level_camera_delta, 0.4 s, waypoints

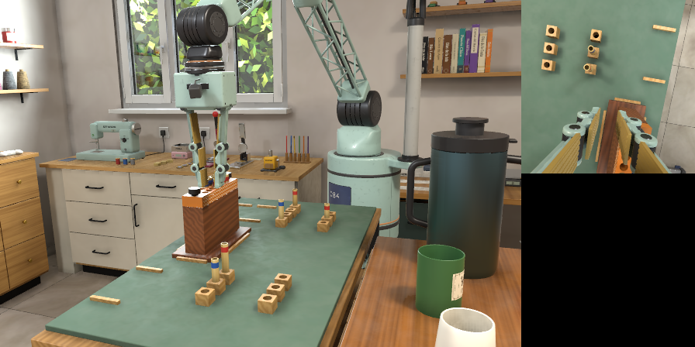R -123 222 1042, 0 100 1, -95 0 32, 30. Base. Camera 453, -1 20 98, 100 3 0

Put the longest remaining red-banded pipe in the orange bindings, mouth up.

R527539413498467500500 B500500500
